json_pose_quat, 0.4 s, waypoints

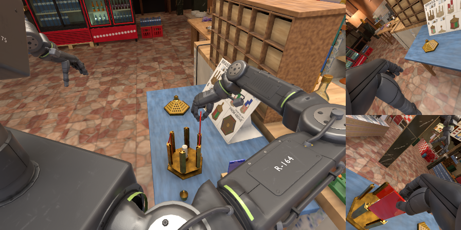R 527 -131 263, 4 12 -99, -24 96 11, 0, tips 13 33 104, 19 46 106, 6 46 105, -9 35 47, -18 35 43. L 478 338 386, 0 0 -100, -100 0 0, 81, tips 13 10 103, 18 -89 104, 3 -90 105, -11 -90 102, -24 -88 86. Base. Camera 0 -252 683, 73 32 -60, 36 -93 -6
{"right": {"position": [0.527, -0.131, 0.263], "rotation": [0.026, -0.119, 0.991, 0.060], "gripper": 0.000, "thumb": [0.013, 0.033, 0.104], "index": [0.019, 0.046, 0.106], "middle": [0.006, 0.046, 0.105], "ring": [-0.009, 0.035, 0.047], "little": [-0.018, 0.035, 0.043]}, "left": {"position": [0.478, 0.338, 0.386], "rotation": [0.001, 0.707, -0.707, 0.000], "gripper": 0.081, "thumb": [0.013, 0.010, 0.103], "index": [0.018, -0.089, 0.104], "middle": [0.003, -0.090, 0.105], "ring": [-0.011, -0.090, 0.102], "little": [-0.024, -0.088, 0.086]}, "base": [0.000, 0.000, 0.000]}

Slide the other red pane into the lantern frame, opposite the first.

{"right": {"position": [0.528, -0.131, 0.254], "thumb": [0.014, 0.044, 0.101], "index": [0.019, 0.041, 0.104], "middle": [0.005, 0.040, 0.102]}, "left": {"position": [0.477, 0.338, 0.386], "rotation": [0.001, 0.708, -0.707, 0.000]}}
